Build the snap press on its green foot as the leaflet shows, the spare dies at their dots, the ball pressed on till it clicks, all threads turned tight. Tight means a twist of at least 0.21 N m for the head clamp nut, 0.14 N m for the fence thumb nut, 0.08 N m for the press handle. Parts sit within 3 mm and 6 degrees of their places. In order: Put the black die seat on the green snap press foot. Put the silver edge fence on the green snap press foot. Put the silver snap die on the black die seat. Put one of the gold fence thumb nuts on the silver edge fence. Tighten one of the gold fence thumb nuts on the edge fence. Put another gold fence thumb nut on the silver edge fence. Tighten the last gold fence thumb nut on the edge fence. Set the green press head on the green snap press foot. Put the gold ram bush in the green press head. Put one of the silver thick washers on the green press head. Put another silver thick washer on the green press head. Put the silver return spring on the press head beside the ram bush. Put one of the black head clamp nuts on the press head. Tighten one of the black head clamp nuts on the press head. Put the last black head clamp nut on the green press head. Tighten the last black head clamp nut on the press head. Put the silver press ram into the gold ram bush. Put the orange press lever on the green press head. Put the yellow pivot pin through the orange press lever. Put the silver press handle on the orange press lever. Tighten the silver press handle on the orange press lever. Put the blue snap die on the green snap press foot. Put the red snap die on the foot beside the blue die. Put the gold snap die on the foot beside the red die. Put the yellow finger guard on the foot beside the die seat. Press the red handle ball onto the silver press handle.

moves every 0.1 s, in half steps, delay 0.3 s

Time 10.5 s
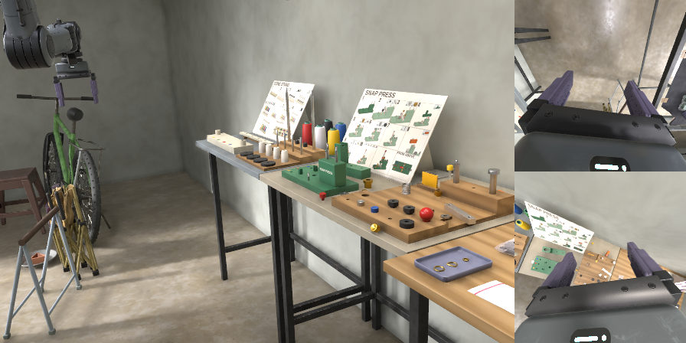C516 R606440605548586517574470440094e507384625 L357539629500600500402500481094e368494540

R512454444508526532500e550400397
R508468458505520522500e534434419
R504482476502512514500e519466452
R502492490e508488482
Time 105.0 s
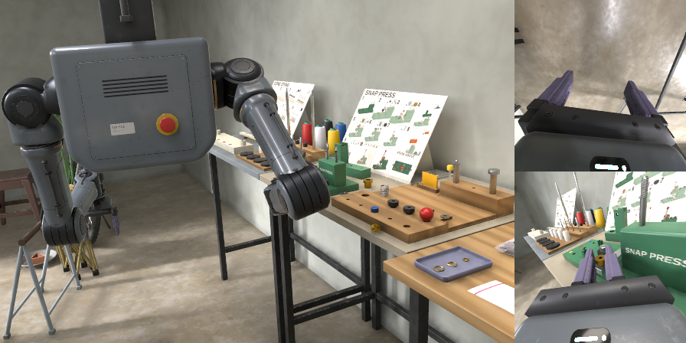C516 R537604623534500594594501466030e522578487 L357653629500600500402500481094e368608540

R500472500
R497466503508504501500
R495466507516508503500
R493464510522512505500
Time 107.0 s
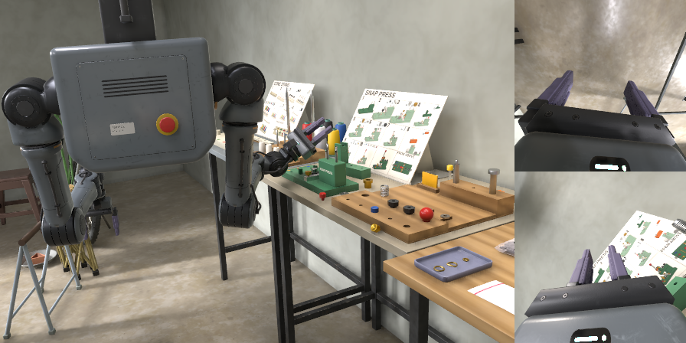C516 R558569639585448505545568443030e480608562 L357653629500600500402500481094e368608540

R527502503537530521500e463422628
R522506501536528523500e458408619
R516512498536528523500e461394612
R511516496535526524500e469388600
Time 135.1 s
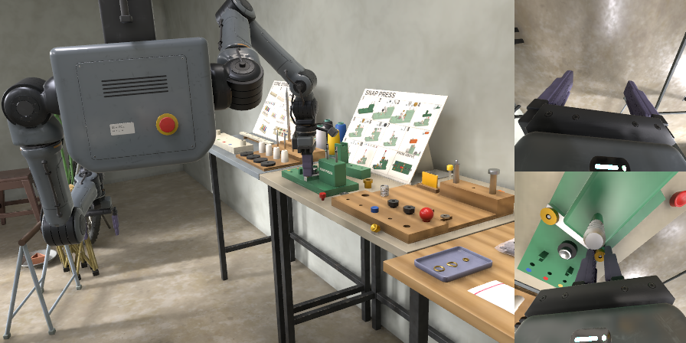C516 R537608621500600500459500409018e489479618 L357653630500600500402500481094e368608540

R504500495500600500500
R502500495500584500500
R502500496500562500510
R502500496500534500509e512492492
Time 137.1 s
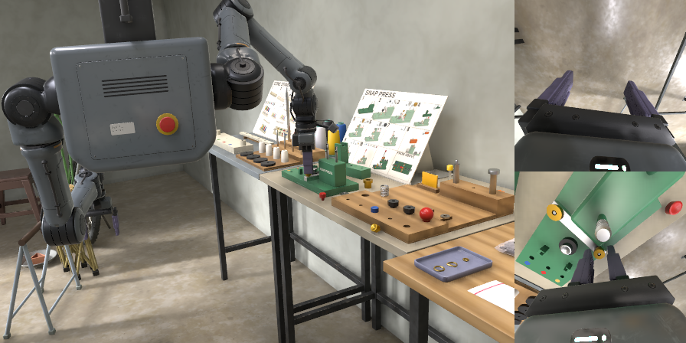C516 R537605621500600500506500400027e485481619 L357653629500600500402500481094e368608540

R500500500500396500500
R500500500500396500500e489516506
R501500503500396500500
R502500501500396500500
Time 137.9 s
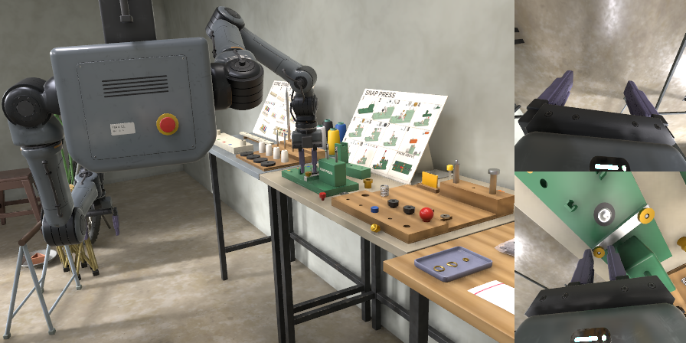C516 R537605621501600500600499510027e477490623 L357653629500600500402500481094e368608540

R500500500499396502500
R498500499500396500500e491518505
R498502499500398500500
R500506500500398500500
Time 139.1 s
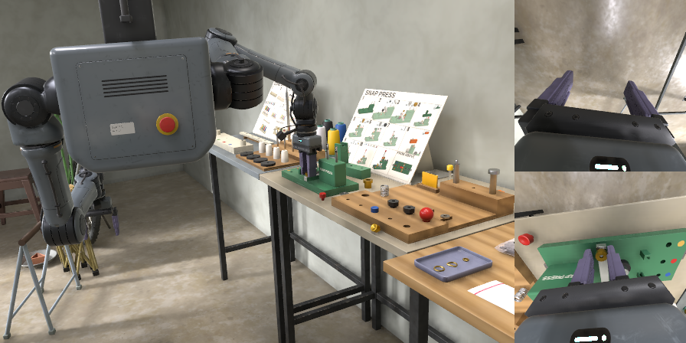C516 R537608622501600500451500587020e472502626 L357653630500600500402500481094e368608540

R502500496500526500500
R502500496500554500500
R502500496500578500500e511482496
R502500496500598500500
R502500496500606500500
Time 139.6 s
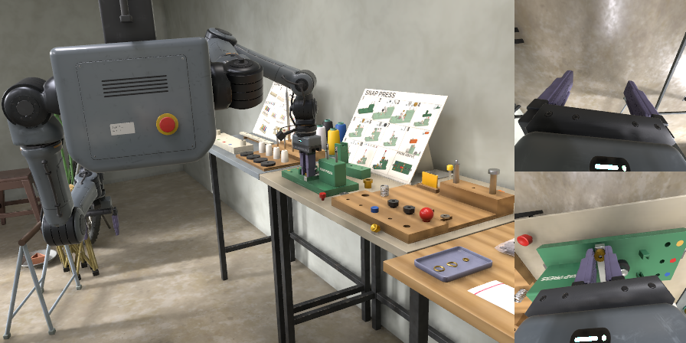C516 R537608622501600500463500593019e473501626 L357653630500600500402500481094e368608540

R502500496500606500500e515476496
R502500496500606500500
R502500496500606500500
R502500496500606500500e516476494
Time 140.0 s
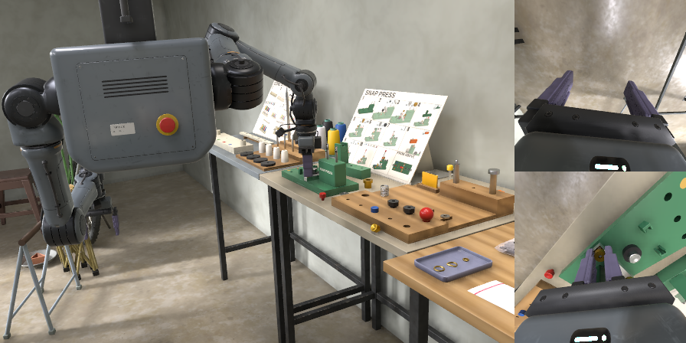C516 R537608621500600500534500594019e475497625 L357653630500600500402500481094e368608540

R502500496500606500500
R502500496500606500500
R502500496500608500500e517476492
R502500496500608500500
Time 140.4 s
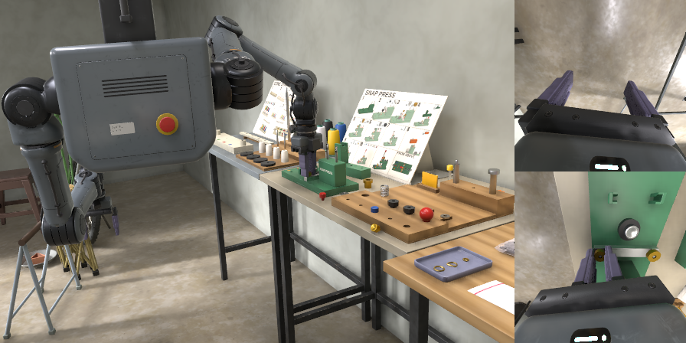C516 R537608621500600500592500540019e479492624 L357653630500600500402500481094e368608540

R502500496500606500500
R502500496500606500500e519476491
R502500496500606500500
R502500495498606499500
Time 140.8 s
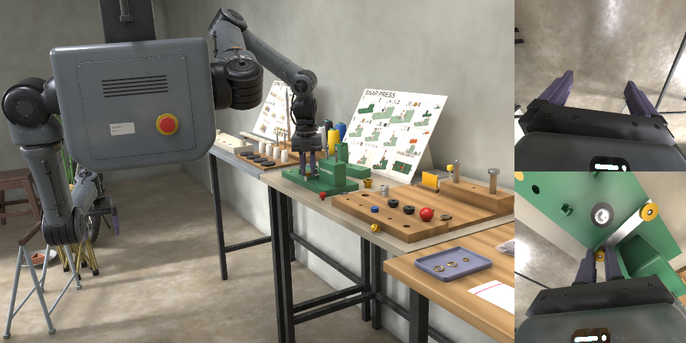C516 R537608621500600500592500461019e482487622 L357653630500600500402500481094e368608540

R502500495498606499500e522478490
R502500495498606499500
R502500495498606499500
R502500495498608499500
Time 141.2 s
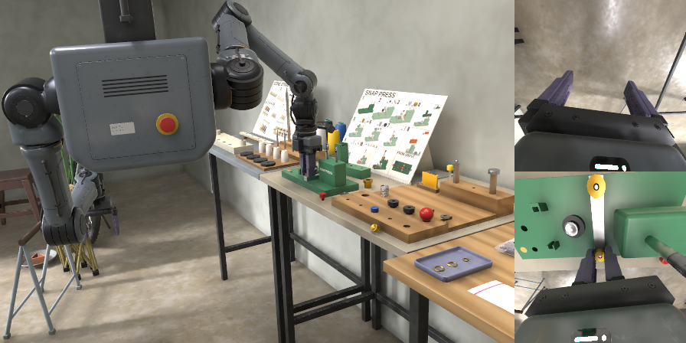C516 R536608621500600500536500407019e487483620 L357653630500600500402500481094e368608540

R502500495498608499500e526478485
R501500494500608500500
R500500496500604500500
R499500497499584502500
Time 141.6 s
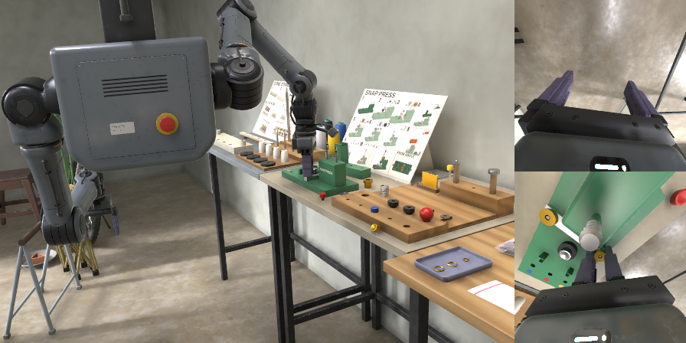C516 R537608621500600500457500410020e491478618 L357653630500600500402500481094e368608540

R498500499499564502500
R500500500500538500500
R500500500
hold
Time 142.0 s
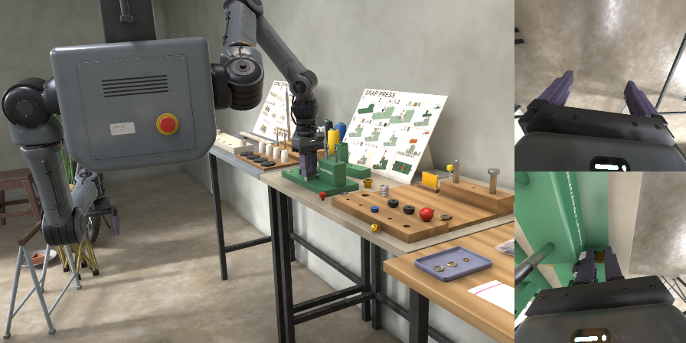C516 R537608621500600500409500458020e496475615 L357653629500600500402500481094e368608540

hold
R500500500500514500500
R499500502500526500500
R500500500500530500500
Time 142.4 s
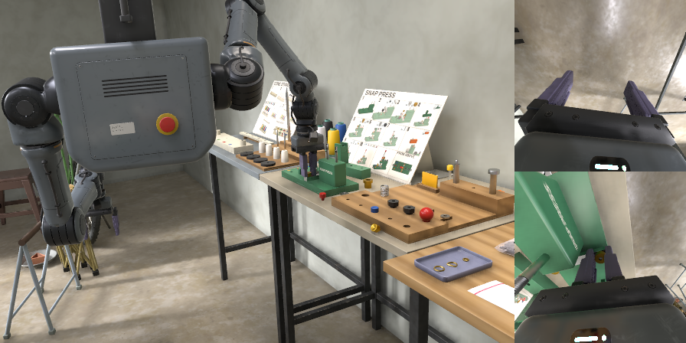C516 R537608621500600500405500468020e496475615 L357653629500600500402500481094e368608540

R500500500500528500500
R500500500500522500500
R502500501500514500500
hold
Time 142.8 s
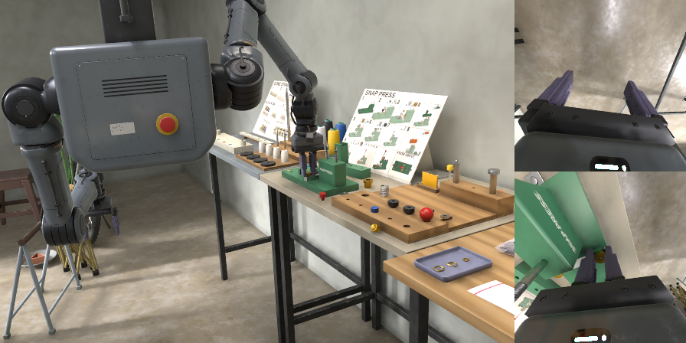C516 R537608621500600500401500485020e497474615 L357653629500600500402500481094e368608540

hold
R502500501500512500500
R502500501500526500500
R502500501500530500500
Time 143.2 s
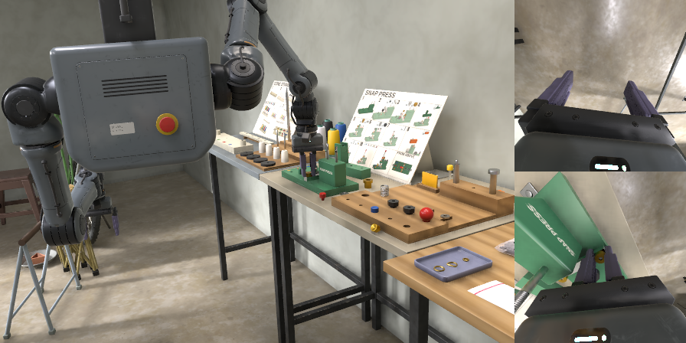C516 R537608621500600500400500494019e497474614 L357653629500600500402500481094e368608540

R502500501500526500500
R502500501501520498500
R503500499501514498500
R503500499500508500500
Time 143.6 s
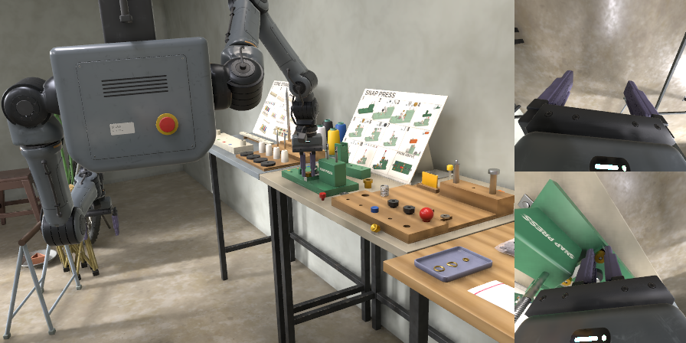C516 R536608621499600500401499512019e499473614 L357653629500600500402500481094e368608540

Re508496497
hold
hold
R503500499500502500512
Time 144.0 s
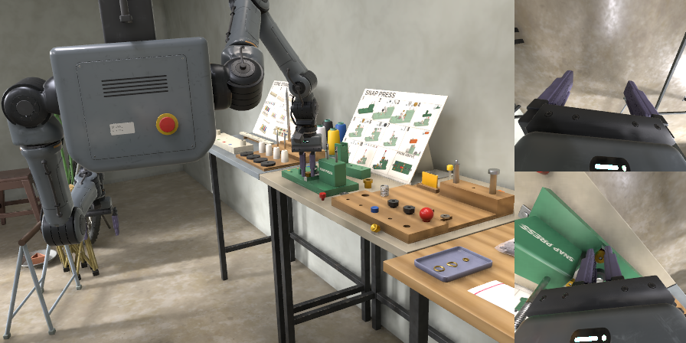C516 R536608621500600500402500519018e499473613 L357653629500600500402500481094e368608540

hold
hold
hold
hold
hold
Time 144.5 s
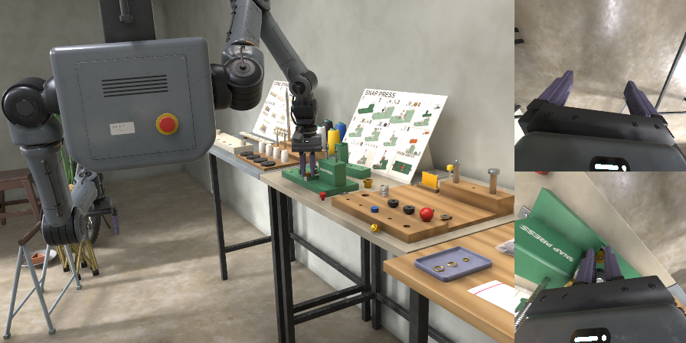C516 R536608621499600500402499519018e500473613 L357653629500600500402500481094e368608540

R499496502
R499484502
R501472503500498500500
R507466518503490499500
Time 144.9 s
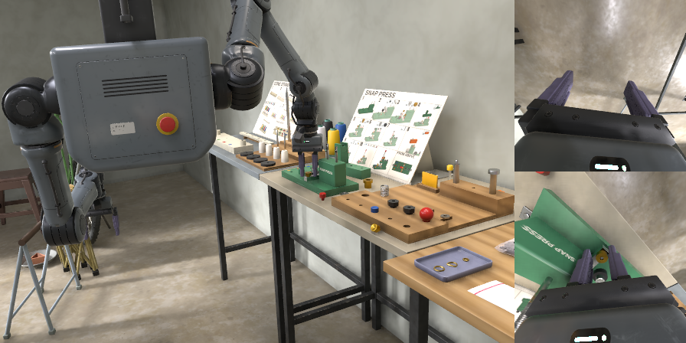C516 R537608621500600500402500520030e500472613 L357653629500600500402500481094e368608540

R518466539508482501500
R548474554514472502500
R582484561519464502531
R604498561523460503500
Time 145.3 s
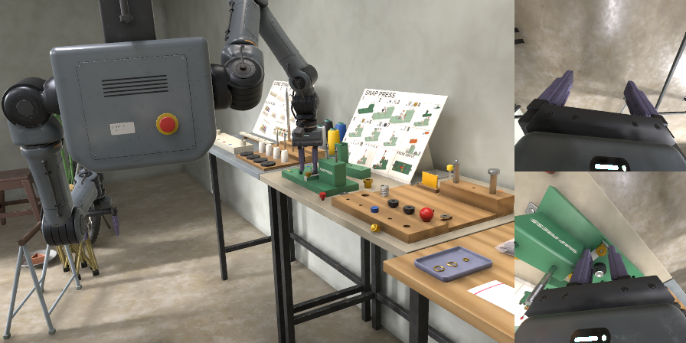C516 R538602624500600502401499515030e498468610 L357653629500600500402500481094e368608540

R607508559524460504500
R600514555526460505500
R584518553526460505500
R558518552524462504500
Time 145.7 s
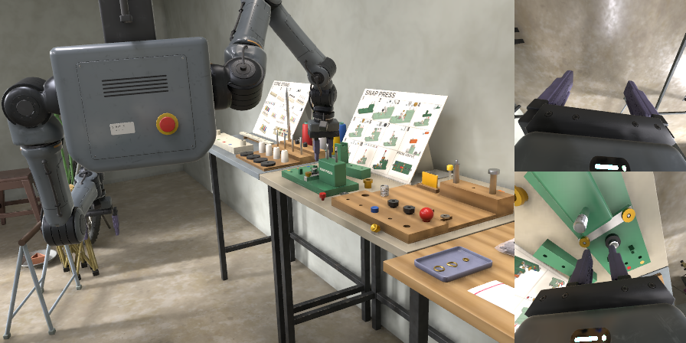C516 R557600637495599516401497487044e517474610 L357653629500600500402500481094e368608540

R533516550520466504500
R511512544518474504500
R499508532514482504500
R494504519507490503500
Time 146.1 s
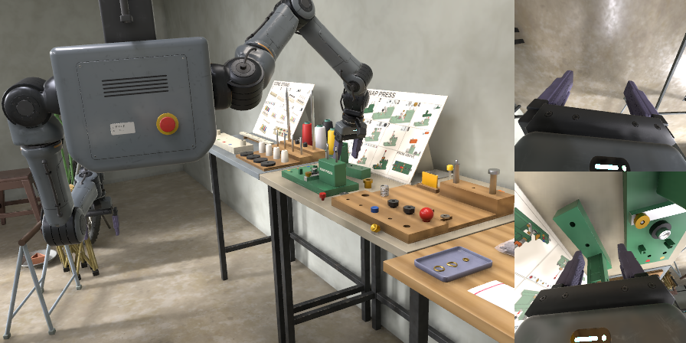C516 R573603649484594530410498457061e535485608 L357653629500600500402500481094e368608540

R496502509
R498500504500498500500
hold
R500500500
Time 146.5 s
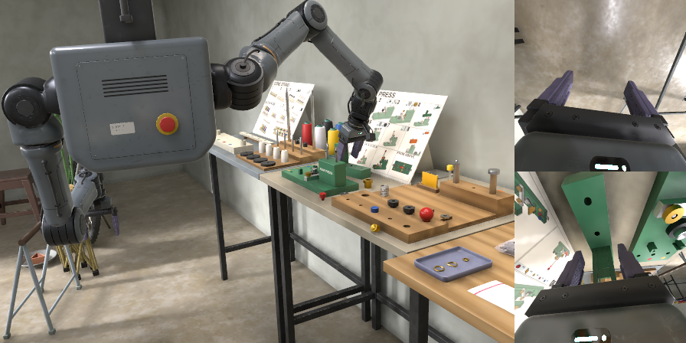C516 R573605655477591535416500446061e539489607 L357653629500600500402500481094e368608540

hold
hold
R497512501502500501500
R495526502
R496532500
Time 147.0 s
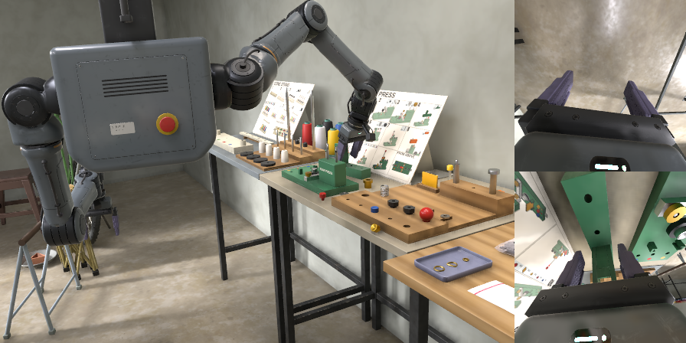C516 R573605655477591535416500446061e539489607 L357653629500600500402500481094e368608540

R497532501
R499528502
R500518500
R500508500501498498500
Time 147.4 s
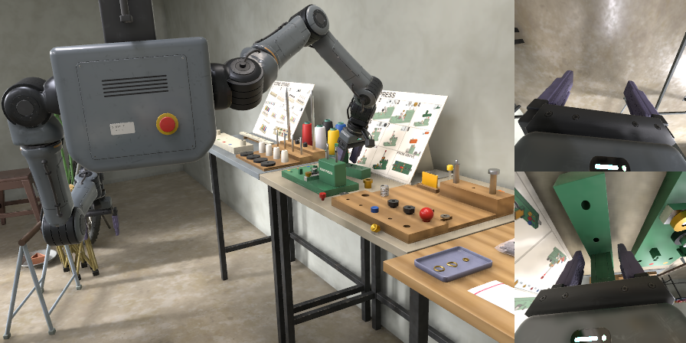C516 R572611656477591535416500446061e541494608 L357653629500600500402500481094e368608540

hold
R500500500500500500500
R500500500500500500460
R500500500500500500460
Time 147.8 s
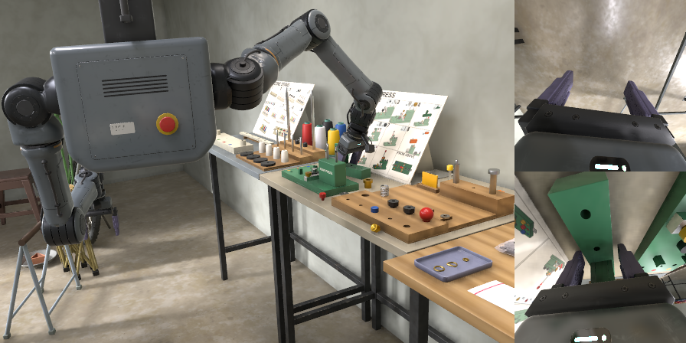C516 R572614656477591536417500445061e541495609 L357653629500600500402500481094e368608540

R500500500500500500460
R500500500500500500460
R500500500500500500460
R500500500500500500490
R500500500500500500490
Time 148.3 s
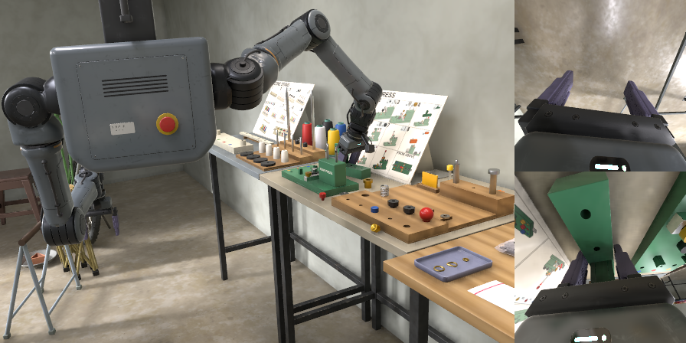C516 R572614656477591536417500445044e541495609 L357653629500600500402500481094e368608540

R500500500500500500490
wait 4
R499488497
R498474495500502500500
R491454490
R483438479500502500500
R472418464499504502500
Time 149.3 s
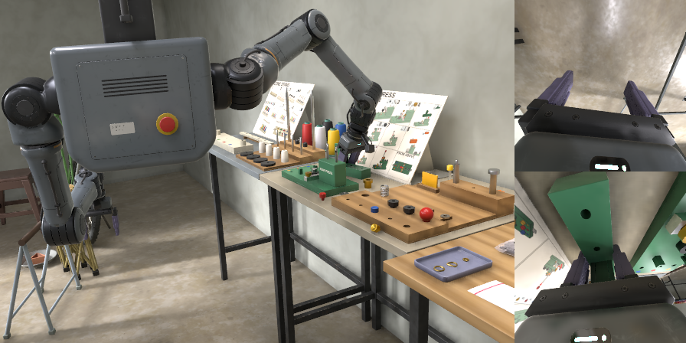C516 R572613655477591535416500445044e540493609 L357653629500600500402500481094e368608540

R465410451499506502500
R461410445498508499500
R456410441498508499500
R453412438499508502500
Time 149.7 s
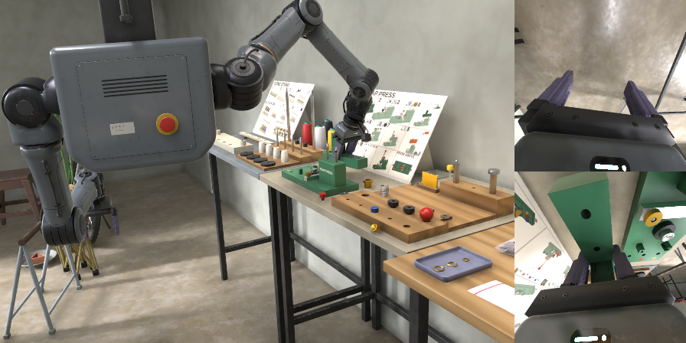C516 R568601650478591536415500447044e535483607 L357653629500600500402500481094e368608540

R454420436501508503500e438432453
R456438437502508501500e443444455
R461460441500508500500e454460466
R470486458e475480482
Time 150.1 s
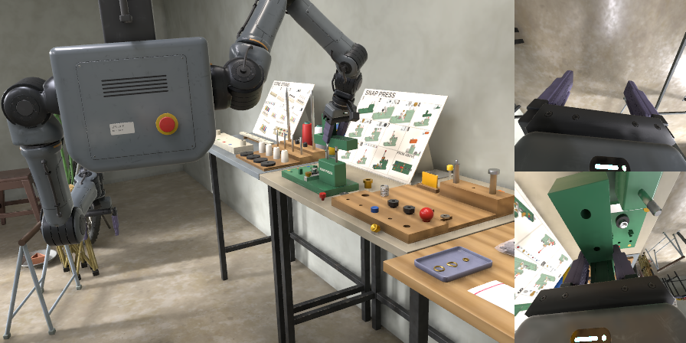C516 R557580635481591537411500454044e516461597 L357653629500600500402500481094e368608540

R485506476500502500500
R494508489
R499502497
R502500501
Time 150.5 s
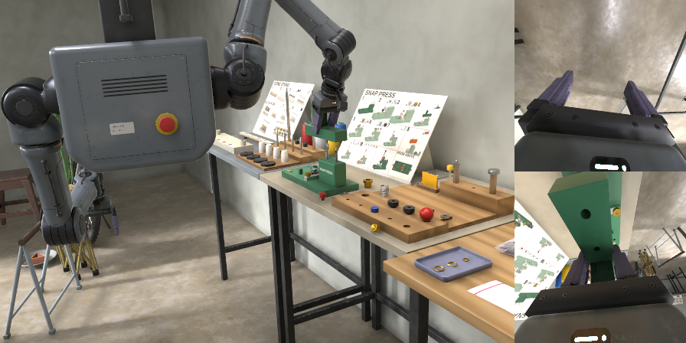C516 R549574624482591538409500458044e510456593 L357653629500600500402500481094e368608540

hold
hold
hold
R503498499
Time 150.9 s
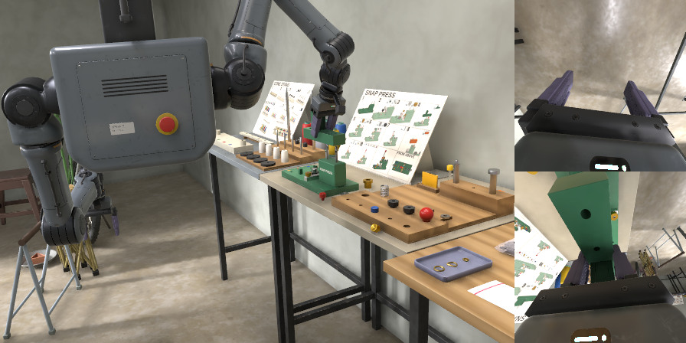C516 R548576623482591538409500459044e511457593 L357653629500600500402500481094e368608540

R503502499
R504502500
hold
R502496501
R500498500
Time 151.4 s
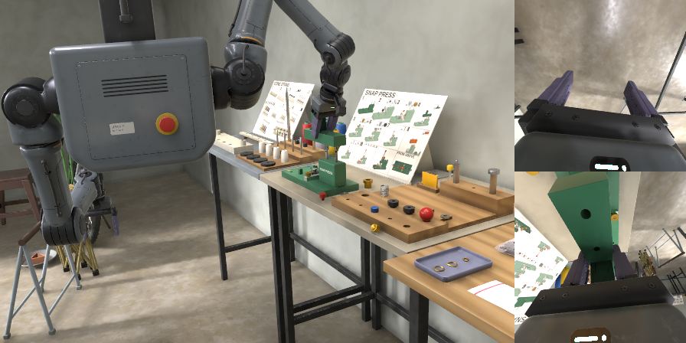C516 R549577623482591538409500458044e512457594 L357653629500600500402500481094e368608540

hold
R502498501
R502500501
R502502501
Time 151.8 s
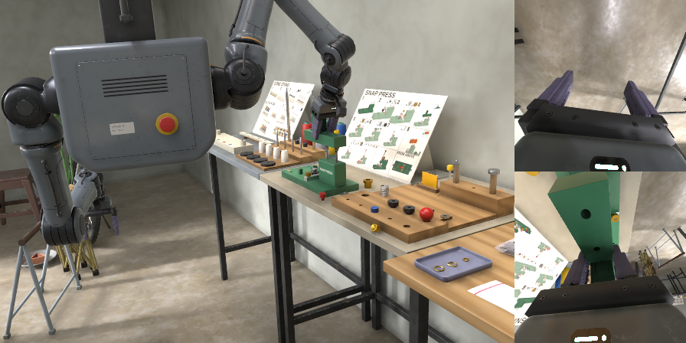C516 R549577623482591538409500458044e512457594 L357653629500600500402500481094e368608540

R502494501
hold
R500496500
hold
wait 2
